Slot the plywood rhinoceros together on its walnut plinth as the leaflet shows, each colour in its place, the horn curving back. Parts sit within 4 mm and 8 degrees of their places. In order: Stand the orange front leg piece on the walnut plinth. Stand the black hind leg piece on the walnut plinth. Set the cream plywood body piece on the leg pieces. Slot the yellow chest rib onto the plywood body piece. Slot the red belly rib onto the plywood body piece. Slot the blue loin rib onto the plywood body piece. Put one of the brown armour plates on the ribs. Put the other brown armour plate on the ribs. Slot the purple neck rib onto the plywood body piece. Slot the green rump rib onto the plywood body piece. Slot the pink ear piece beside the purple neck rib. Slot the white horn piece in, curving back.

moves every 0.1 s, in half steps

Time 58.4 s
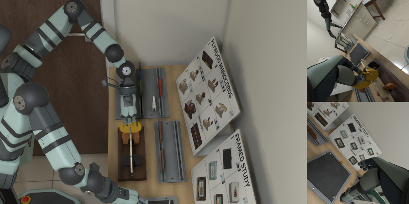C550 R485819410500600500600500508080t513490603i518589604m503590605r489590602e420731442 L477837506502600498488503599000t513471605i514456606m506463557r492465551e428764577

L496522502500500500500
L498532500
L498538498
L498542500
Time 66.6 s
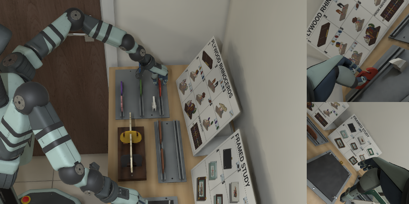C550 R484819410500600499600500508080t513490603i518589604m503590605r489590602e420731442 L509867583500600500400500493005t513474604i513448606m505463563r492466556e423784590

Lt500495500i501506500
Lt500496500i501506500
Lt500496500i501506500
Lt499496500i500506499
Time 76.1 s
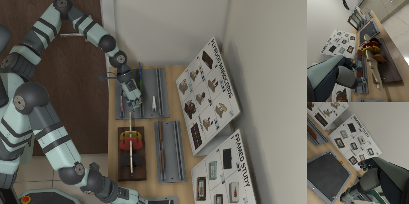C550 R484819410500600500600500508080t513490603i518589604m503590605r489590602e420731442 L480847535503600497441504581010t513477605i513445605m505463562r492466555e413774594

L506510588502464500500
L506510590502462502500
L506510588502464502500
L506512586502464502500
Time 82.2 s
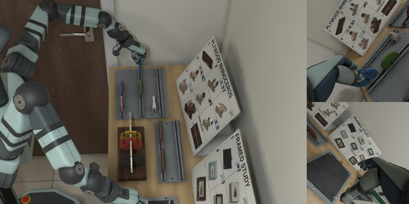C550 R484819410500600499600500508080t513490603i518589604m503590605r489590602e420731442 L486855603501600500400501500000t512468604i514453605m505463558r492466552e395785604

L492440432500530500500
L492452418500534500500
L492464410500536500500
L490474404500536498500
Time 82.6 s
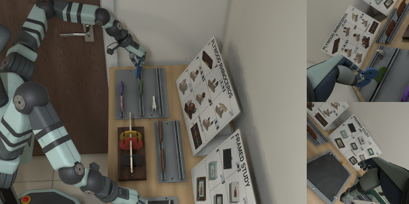C550 R484819410500600499600500508080t513490603i518589604m503590605r489590602e420731442 L485844587501600500403501523000t512468604i514453605m505463558r492466552e394782603

L490478400500536498500
L490480400500538498500
L490480400500536498500
L490480400500536498500t501496499r500499499
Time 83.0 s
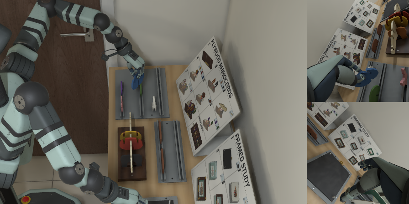C550 R484819410500600499600500508080t513490603i518589604m503590605r489590602e420731442 L483840567503600500413502549000t512468604i514453605m505463558r492466552e398777602

L490480400500536500500e536480482
L490480400500536500500
L490482400498536498500
L490480400498538498500
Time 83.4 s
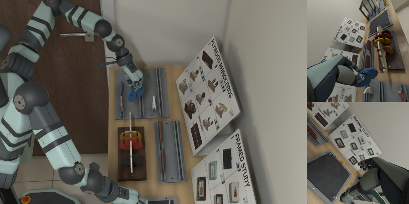C550 R484819410500600499600500508080t513490603i518589604m503590605r489590602e420731442 L482837545503600499429503570000t513468604i514453605m505463558r492465551e405773597

L488480400500538498500
L488480400500536498500
L490482400498536498500
L492482402498536498500
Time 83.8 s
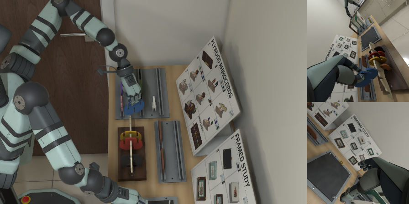C550 R484819410500600499600500508080t513490603i518589604m503590605r489590602e420731442 L480833524504600498451504587000t513468604i514453605m505463558r492465551e415766589

L490486402498536500500e554486450
L490488400500536500500e556490446
L490496404500534498500
L490504410498532498500
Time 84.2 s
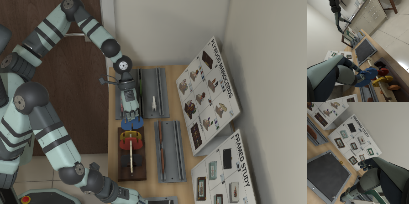C550 R485819410500600499600500508080t513490603i518589604m503590605r489590602e420731442 L479831503503600497475504597000t513468604i514453605m505463558r492465551e427763578

L492510426498528498500
L494516448498520498500
L494516470498510500500
L496512488500504500500
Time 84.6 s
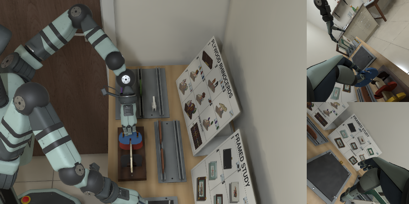C550 R485819410500600500600500508080t513490603i518589604m503590605r489590602e420731442 L478834491503600495490505599000t513468604i514453605m505463558r492465551e434764570

hold
L498502502
hold
hold
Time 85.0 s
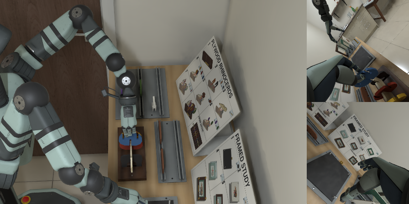C550 R484819410500600500600500508080t513490603i518589604m503590605r489590602e420731442 L478835491503600495491505599000t513468604i514453605m505463558r492465551e434764569

Lt502496499i500504499
hold
hold
hold
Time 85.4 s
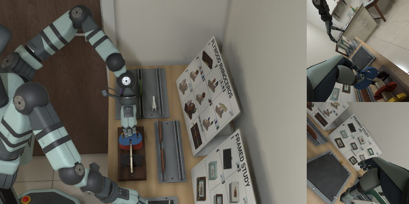C550 R484819410500600500600500508080t513490603i518589604m503590605r489590602e420731442 L478835491503600495491505599000t514468604i513453605m505463558r492465551e434764569

L496500502
hold
hold
hold
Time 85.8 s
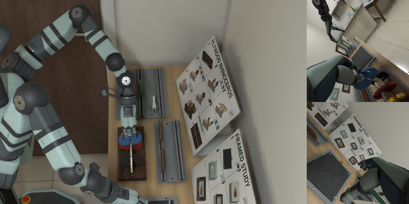C550 R484819410500600500600500508080t513490603i518589604m503590605r489590602e420731442 L478835491503600495491505599000t514468604i513453605m505463558r492465551e434764570

hold
hold
L498498500
hold
Lt500496499
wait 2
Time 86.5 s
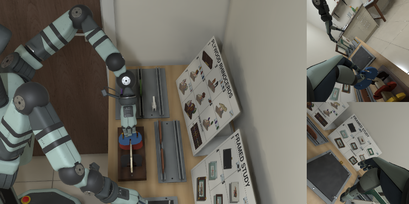C550 R484819410500600500600500508080t513490603i518589604m503590605r489590602e420731442 L478835491503600495491505599000t514468604i513453605m505463558r492465551e434764570

hold
hold
hold
L498504500504510496500
L498508500506518492500
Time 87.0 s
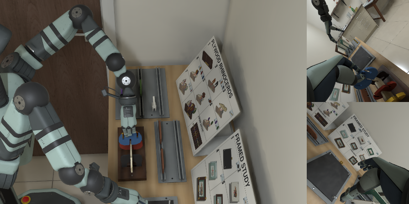C550 R484819410500600500600500508080t513490603i518589604m503590605r489590602e420731442 L478836491504600496494504600000t514468604i513453605m505463558r492465551e434764569

L498508500504514494500
L498508500502506498500
L496514500
L496522500
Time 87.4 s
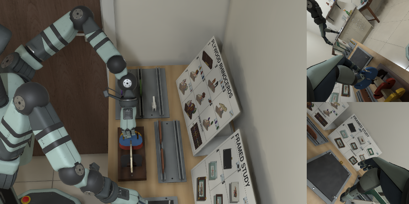C550 R484819410500600500600500508080t513490603i518589604m503590605r489590602e420731442 L478838491506600498500502600000t514468604i513453605m505463558r492465551e435764568

L498532502t499496499
L500540500
L498542500
L498540500
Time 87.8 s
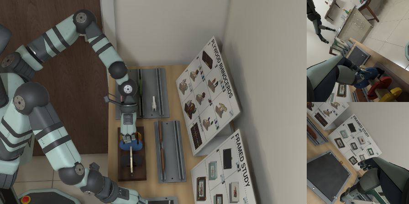C550 R484819410500600500600500508080t513490603i518589604m503590605r489590602e420731442 L478846491506600498500502600000t512468605i513453605m505463558r492465551e438768567

L498538500
L498532500e512526496
L498524500e508522500
L498512500
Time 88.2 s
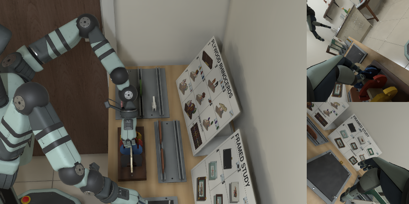C550 R484819410500600500600500508080t513490603i518589604m503590605r489590602e420731442 L478853491506600498500502600000t512468605i513453605m505463558r492465551e440772567

L498504500
hold
hold
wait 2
L498498500t500498499i500502499
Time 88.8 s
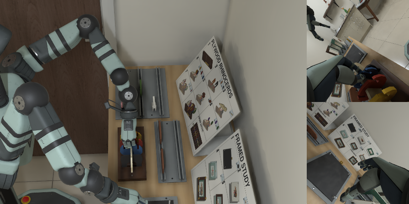C550 R484819410500600500600500508080t513490603i518589604m503590605r489590602e420731442 L478854491506600498500502600000t512468605i513453605m505463558r492465551e440773567

L498496500t499500500i500501500
Lt500501500i500499500
hold
Lt500501500i500499500
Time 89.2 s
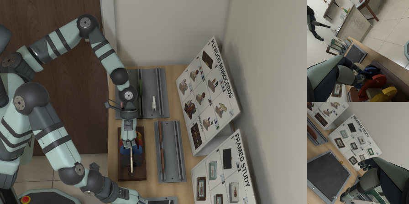C550 R484819410500600500600500508080t513490603i518589604m503590605r489590602e420731442 L478854491506600498500502600000t512470605i513452605m505463558r492465551e440773567

Lt500501500i500498500
Lt500504500i499495500
Lt500504500i499496500m500500501r500500501
Lm500500502r500501503
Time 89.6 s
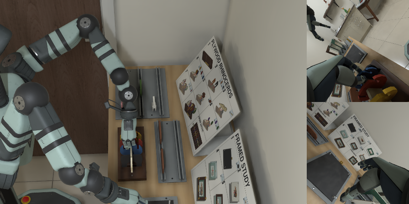C550 R484819410500600500600500508080t513490603i518589604m503590605r489590602e420731442 L478853491506600498500502600005t512473605i513448605m505463558r492465551e440773567

Lt500501500i500499500r500501503
L498494500t501503500i500497500m500500502r500501503
L498488500m500500502
L498478500500496500500
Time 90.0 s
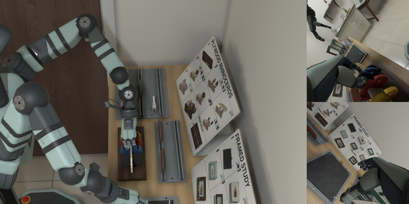C550 R484819410500600500600500508080t513490603i518589604m503590605r489590602e420731442 L478852491506600498500502600009t513476605i513445605m505463561r492466555e439772567

L498468500500490500500t500501500m500500502r500500501
L502466500500480500500
L506468498500472502500
L512478496500468502500
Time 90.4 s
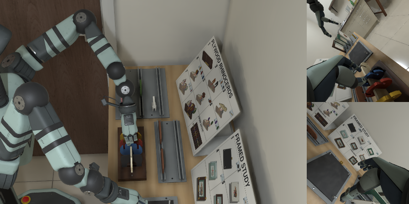C550 R484819410500600500600500508080t513490603i518589604m503590605r489590602e420731442 L479845491506600499484502599009t513476605i513445605m505463562r492466555e437769568

L522486494500464502500
L528494494500462502500
L532496494500462502500
L532498494500464500500
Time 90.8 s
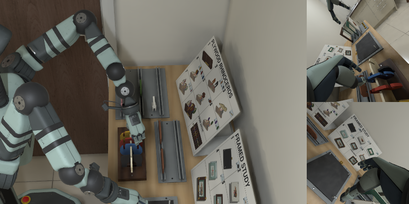C550 R485819410500600500600500508080t513490603i518589604m503590605r489590602e420731442 L486844490504600500457502590009t513476605i513445605m505463563r492466555e438767566

L532498494500462500500
L530500494500462502500e514506480
L530502494500462502500
L530506494500462500500
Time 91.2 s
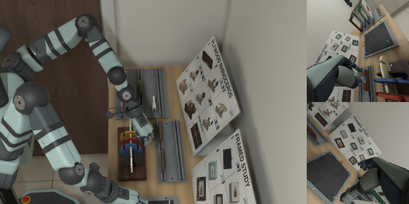C550 R484819410500600499600500508080t513490603i518589604m503590605r489590602e420731442 L493845489503600501434501575009t513476605i513445605m505463563r492466555e440768562

L530510496498462500500
L526514496498462500500
L524518496500462500500
L524520496500464500500
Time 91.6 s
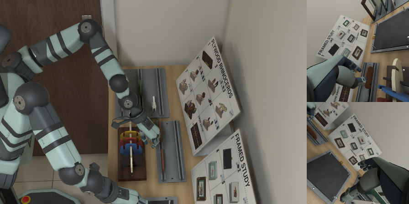C550 R484819410500600500600500508080t513490603i518589604m503590605r489590602e420731442 L499848488502600502415501553009t513476605i513445605m505463563r492466555e443769555

L524524496498462502500
L522524496498462502500
L522522496500462500500
L522522496500462500500
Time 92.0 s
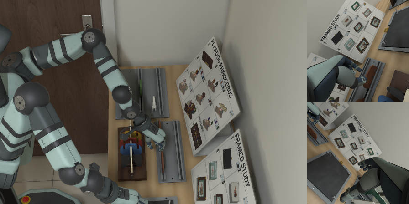C550 R485819410500600500600500508080t513490603i518589604m503590605r489590602e420731442 L505854487501600501404500527009t513476605i513445605m505463563r492466555e447772546

L522520496498462500500
L522522496498464500500e514532456
L522522498500466500500
L518524498500470500500
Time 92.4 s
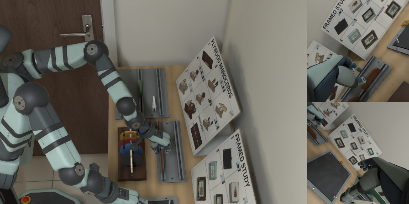C550 R484819410500600500600500508080t513490603i518589604m503590605r489590602e420731442 L510859486500600500400500501009t513476605i513445605m505463563r492466555e450777537

L512520498500478500500
L506514500500488500500
L500508502500494500500
L498504502
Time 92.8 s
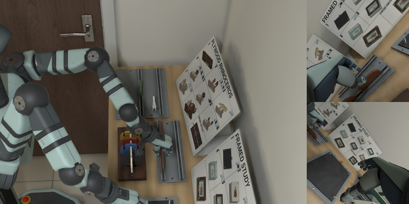C550 R484819410500600500600500508080t513490603i518589604m503590605r489590602e420731442 L511862486500600500400500492009t513476605i513445605m505463563r492466555e451781532

hold
hold
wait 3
L498502502
L498506500
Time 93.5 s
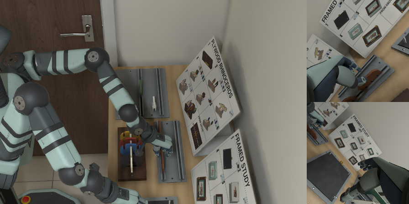C550 R484819410500600500600500508080t513490603i518589604m503590605r489590602e420731442 L511862486500600500400500493009t513476605i513445605m505463563r492466555e451781532

L498512500
L496518500
L496524500500502498500
L498526500
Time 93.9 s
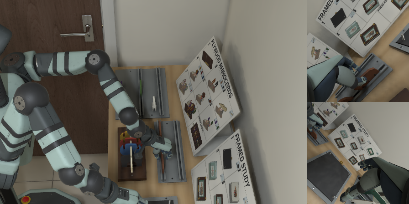C550 R484819410500600500600500508080t513490603i518589604m503590605r489590602e420731442 L511867486500600500400500493009t513476605i513445605m505463563r492466555e451783531

L498520502
L498512502
hold
hold
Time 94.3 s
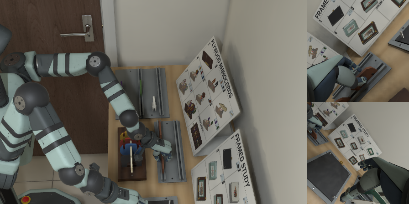C550 R484819410500600500600500508080t513490603i518589604m503590605r489590602e420731442 L511869486500600500400500494009t513476605i513445605m505463563r492466555e451785531

L498498502
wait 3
Lt500496500i500504500
Lt499494500i500505500
Lt500494500i501506500
Lt500495500i501506500
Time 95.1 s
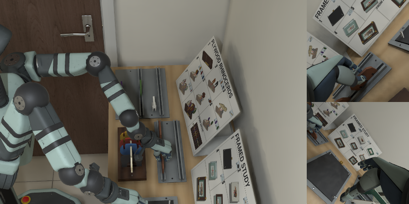C550 R484819410500600500600500508080t513490603i518589604m503590605r489590602e420731442 L511869486500600500400500494002t512471605i513449606m505463563r492466555e451785531

Lt500495500i501506500
Lt500495500i500506500
Lt500498499i500503499
Lt501495498i501505498m500500498r500500499
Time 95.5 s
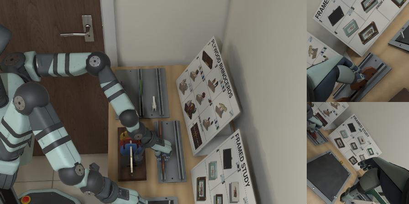C550 R484819410500600500600500508080t513490603i518589604m503590605r489590602e420731442 L511869486501600500400501493000t513469605i513453606m505463563r492466555e451785531

Lm500500497r500500498
Lt500493498i501506498r500500497
L496496502m500500497
L496492502
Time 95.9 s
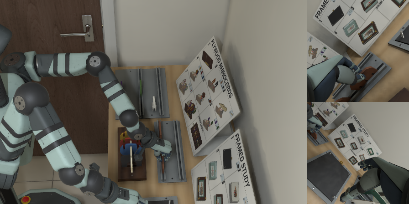C550 R485819410500600500600500508080t513490603i518589604m503590605r489590602e420731442 L511869486500600500400500494000t513468605i514453606m505463559r492466553e451785531

L498480502i501507498r500499498
L498468500
L492456502
L482444506
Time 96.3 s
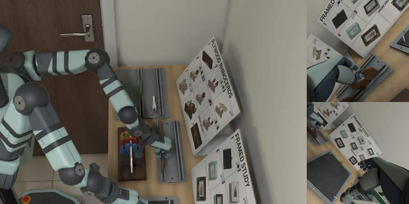C550 R485819410500600500600500508080t513490603i518589604m503590605r489590602e420731442 L511863486501600500400501493000t512468605i514454606m505463558r492465551e451781532

L470434512
L458428520502500500500e486454532
L446424524504500498500
L438422526
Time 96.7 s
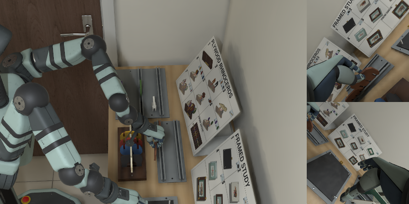C550 R484819410500600500600500508080t513490603i518589604m503590605r489590602e419731442 L503848489502600502400502494000t512468605i514454606m505463558r492465551e447770539

L436426526502500498500
L438438526504502498500e468442528
L446458524504502498500e470448516
L458480518e478464508
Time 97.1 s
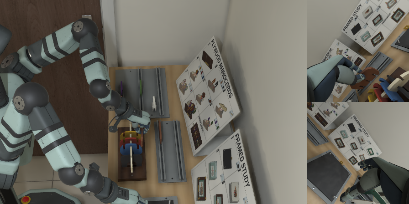C550 R484819410500600500600500508080t513490603i518589604m503590605r489590602e420731442 L491835495504600504400504495000t512468605i514454606m505463558r492465551e441758545

L472496512e486478502
L486504504e492486494
L496504502e498494492
hold
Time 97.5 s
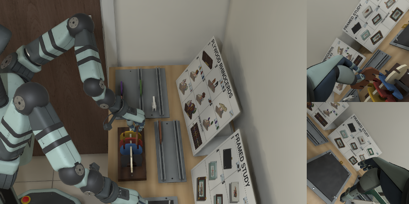C550 R485819410500600500600500508080t513490603i518589604m503590605r489590602e420731442 L487836496504600504400504494000t512468605i514454606m505463558r492465551e438754544

Lt502494498m500500499
hold
hold
hold
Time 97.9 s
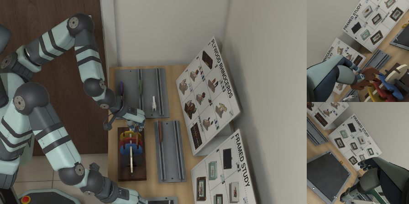C550 R484819410500600500600500508080t513490603i518589604m503590605r489590602e420731442 L487836496503600504400504494000t513468605i514454606m506463557r492465551e438754544

hold
hold
L496504500502494496500
L496508498502490494500
L496508498
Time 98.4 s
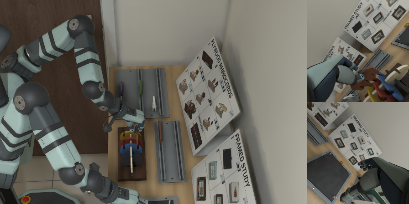C550 R484819410500600500600500508080t513490603i518589604m503590605r489590602e420731442 L487837496505600505401506491000t513468605i514454606m506463557r492465551e439754542

L496508500
L496514502500498500500
L498522502
L498530502
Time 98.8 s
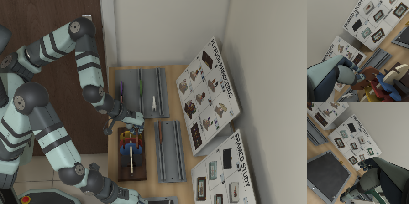C550 R484819410500600500600500508080t513490603i518589604m503590605r489590602e420731442 L487840496506600505401506489000t513468605i514454606m506463557r492465551e440756540

L498536502
L498538502
L498538502
L500536502
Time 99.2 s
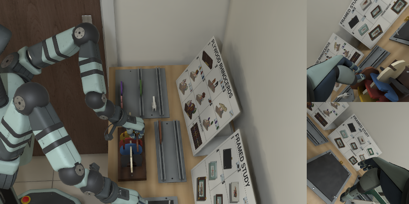C550 R484819410500600500600500508080t513490603i518589604m503590605r489590602e420731442 L487848496506600505401506489000t513468605i514454606m506463557r492465551e443760539

L500532502
L498522502
L498510500
L498502500
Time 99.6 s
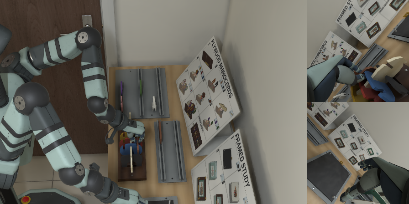C550 R485819410500600500600500508080t513490603i518589604m503590605r489590602e420731442 L487853496506600505401506489000t513468605i514454606m506463557r492465551e445763538

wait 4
Lt500497499i500503499
L498498502t500501500i500501500
Li500499500
hold
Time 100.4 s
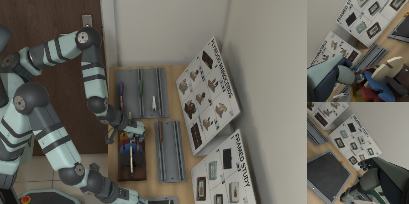C550 R484819410500600500600500508080t513490603i518589604m503590605r489590602e420731442 L487853496506600505401506489000t513470605i513453606m506463557r492465551e445763538

Lt500501500i500499500
Li500498500
Lt500505500i499495500
Li499495500m500500502r500501502
